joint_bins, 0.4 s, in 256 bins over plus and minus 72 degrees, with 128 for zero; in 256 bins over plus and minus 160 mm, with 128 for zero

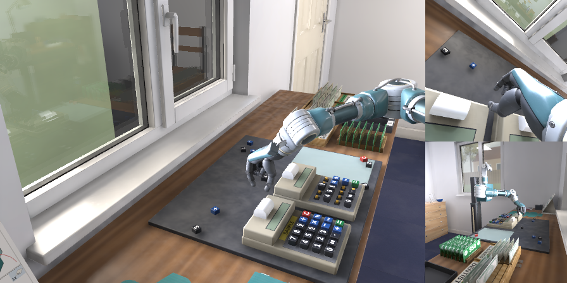R joints 86 59 -93 114 50 -73 74, 554 -201 848, -1 0 -100, 98 -20 -1, 17, tips 15 24 124, 15 69 126, 6 44 74, -10 40 66, -22 40 59. Torso joints 592. Base. Camera 224 684 1413, 43 -80 -42, -88 -47 -1

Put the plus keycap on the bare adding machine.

124 99 130 95 126 126 132 44 128 128 128 128 128 128 128 128 128 128 128 128 128 128 128 128 128 128 128
